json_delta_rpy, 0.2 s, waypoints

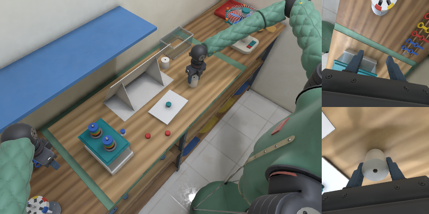R 610 -385 62, 0 0 -100, -41 -91 0, 53. L 779 446 252, 0 0 -100, 99 11 0, 57. Base. Camera 278 432 1021, 33 -46 -82, -82 -57 0

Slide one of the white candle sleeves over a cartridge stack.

{"right": {"position": {"x": 4.9, "y": 18.3, "z": 33.6}, "rotation": {"roll": -0.1, "pitch": 0.0, "yaw": 0.0}, "grip": 0.38}, "left": {"position": {"x": -0.3, "y": -0.2, "z": 0.2}}}
